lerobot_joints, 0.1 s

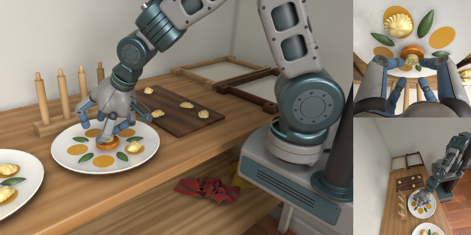R joints -98 62 19 116 10 17 -30, 450 394 57, 48 14 -87, 39 85 35, 55, tips 0 -38 157, 38 0 157, 0 36 157, -34 0 156. Torso joints 572. Base. Camera -176 720 435, 64 -62 -45, -68 -73 4
{"j1.pos": -97.8, "j2.pos": 61.7, "j3.pos": 18.9, "j4.pos": 116.0, "j5.pos": 10.3, "j6.pos": 16.6, "j7.pos": -30.4, "grip.pos": 34, "thumb_x.pos": 0.0, "thumb_y.pos": -38.4, "thumb_z.pos": 157.1, "index_x.pos": 37.7, "index_y.pos": 0.0, "index_z.pos": 157.2, "middle_x.pos": 0.0, "middle_y.pos": 35.9, "middle_z.pos": 156.7, "ring_x.pos": -34.3, "ring_y.pos": 0.0, "ring_z.pos": 156.2, "t1.pos": 571.9, "forward.pos": 0.0, "left.pos": 0.0, "turn_left.pos": 0.0}

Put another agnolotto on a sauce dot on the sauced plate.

{"j1.pos": -97.8, "j2.pos": 61.6, "j3.pos": 18.9, "j4.pos": 115.8, "j5.pos": 10.4, "j6.pos": 16.7, "j7.pos": -30.4, "grip.pos": 39, "thumb_x.pos": 0.0, "thumb_y.pos": -41.0, "thumb_z.pos": 157.1, "index_x.pos": 40.7, "index_y.pos": 0.0, "index_z.pos": 157.2, "middle_x.pos": 0.0, "middle_y.pos": 40.9, "middle_z.pos": 157.7, "ring_x.pos": -40.0, "ring_y.pos": 0.0, "ring_z.pos": 157.1, "t1.pos": 571.9, "forward.pos": 0.1, "left.pos": 0.0, "turn_left.pos": 0.0}
